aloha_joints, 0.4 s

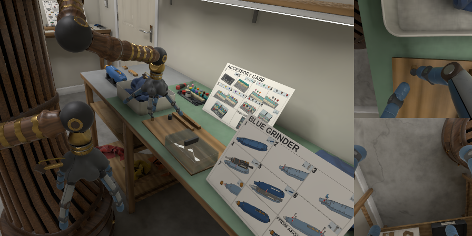R joints 85 37 -104 118 37 -104 -58, 503 -304 57, 0 0 -100, 0 100 0, 195, tips 0 -110 179, 109 0 179, 0 109 179, -109 0 179. L joints -57 74 122 123 -61 -75 -156, 455 271 68, -7 -1 -100, -15 99 0, 24, tips 0 22 179, 146 0 158, 0 -22 179, -146 0 158. Torso joints 456. Base. Camera 903 -734 663, -26 83 -50, 94 34 7
[-0.989, 1.291, 2.138, 2.149, -1.070, -1.313, -2.724, 0.12, 0.000, 0.022, 0.179, 0.146, 0.000, 0.158, 0.000, -0.022, 0.179, -0.146, 0.000, 0.158, 1.492, 0.643, -1.808, 2.058, 0.646, -1.823, -1.012, 1.00, 0.000, -0.110, 0.179, 0.109, 0.000, 0.179, 0.000, 0.109, 0.179, -0.109, 0.000, 0.179, 0.456, 0.000, 0.000, 0.000]

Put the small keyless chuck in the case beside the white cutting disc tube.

[-0.987, 1.285, 2.143, 2.145, -1.061, -1.313, -2.726, 0.12, 0.000, 0.022, 0.179, 0.146, 0.000, 0.158, 0.000, -0.022, 0.179, -0.146, 0.000, 0.158, 1.492, 0.643, -1.808, 2.058, 0.646, -1.823, -1.012, 1.00, 0.000, -0.110, 0.179, 0.109, 0.000, 0.179, 0.000, 0.109, 0.179, -0.109, 0.000, 0.179, 0.456, 0.000, 0.000, 0.000]
